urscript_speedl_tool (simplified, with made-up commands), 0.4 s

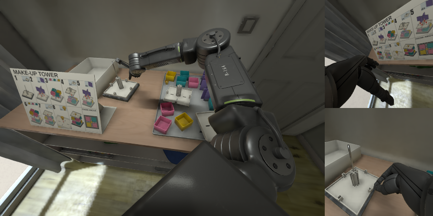R -192 371 563, -52 85 9, 18 1 98, 0, tips 12 36 104, 14 42 105, 6 37 62, -8 34 55, -18 33 50. L -485 278 115, 0 100 0, 61 0 -79, 81, tips 13 10 103, 18 -89 104, 3 -90 105, -11 -90 102, -24 -88 86. Base. Head -38 49. Camera 526, 0 76 66, 100 0 0

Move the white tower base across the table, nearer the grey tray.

right: speedl(in_tool([0.011, 0.016, 0.038, -0.04, 0.02, 0.03]), a=5)
right: rq_move(166)
right: set_thumb([-0.006, -0.123, 0.027])
right: set_index([-0.014, 0.121, 0.030])
right: set_middle([0.000, 0.000, 0.004])
right: set_ring([0.000, 0.000, 0.003])
right: set_little([-0.003, 0.000, 0.002])
left: speedl(in_tool([0.000, 0.000, 0.000, 0.00, 0.00, 0.00]), a=5)
left: rq_move(0)
left: set_thumb([0.000, 0.000, 0.000])
left: set_index([0.000, 0.000, 0.000])
left: set_middle([0.000, 0.000, 0.000])
left: set_ring([0.000, 0.000, 0.000])
left: set_little([0.000, 0.000, 0.000])
set_base([0.000, 0.000, 0.000])
set_head([0.00, 0.00])
